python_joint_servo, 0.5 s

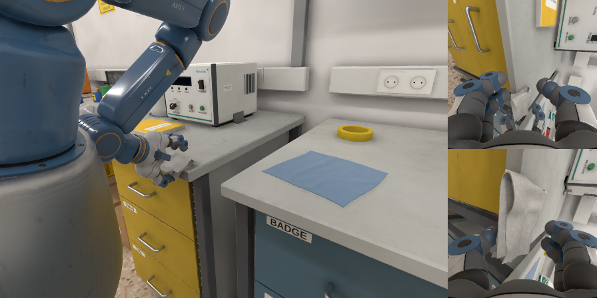R joints 26 76 13 138 23 -105 -17, 378 -227 895, 70 -47 -54, 45 -30 84, 59, tips 0 -41 116, 15 41 118, -15 40 118. L joints 29 77 39 126 4 -46 97, 448 -71 947, 58 -58 -57, 40 -41 82, 40, tips 0 32 116, 15 -30 117, -15 -30 117. Torso joints 298. Camera -198 -318 1135, 93 -7 -35, -9 -100 -4
right.servo_j([0.446, 1.321, 0.223, 2.409, 0.405, -1.830, -0.299])
right.gripper.move(0.059)
right.move_thumb(0.000, -0.041, 0.116)
right.move_index(0.015, 0.041, 0.118)
right.move_middle(-0.015, 0.040, 0.118)
left.servo_j([0.507, 1.349, 0.684, 2.206, 0.066, -0.802, 1.687])
left.gripper.move(0.040)
left.move_thumb(0.000, 0.032, 0.116)
left.move_index(0.015, -0.030, 0.117)
left.move_middle(-0.015, -0.030, 0.117)
torso.move(0.298)

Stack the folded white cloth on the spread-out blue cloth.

right.servo_j([0.447, 1.317, 0.236, 2.432, 0.415, -1.850, -0.299])
right.gripper.move(0.042)
right.move_thumb(0.000, -0.031, 0.116)
right.move_index(0.015, 0.032, 0.118)
right.move_middle(-0.015, 0.030, 0.118)
